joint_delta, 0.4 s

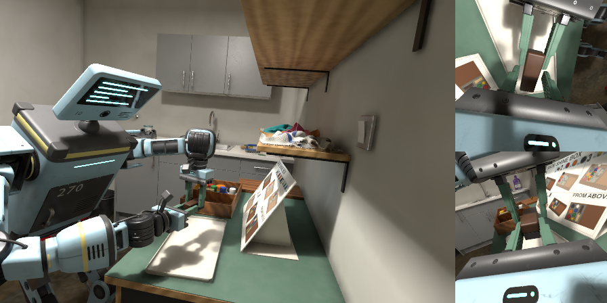R joints 96 31 -73 95 -30 23 -82, 553 58 932, 12 99 1, 99 -12 1, 31. L joints 132 20 -84 83 -83 100 -33, 556 83 948, -1 1 -100, -99 13 1, 46. Torso joints 317. Base. Camera 959 -644 1259, -37 92 -15, 92 39 9

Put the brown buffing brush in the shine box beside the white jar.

R499500501500500500499469 L494501497503496494501500
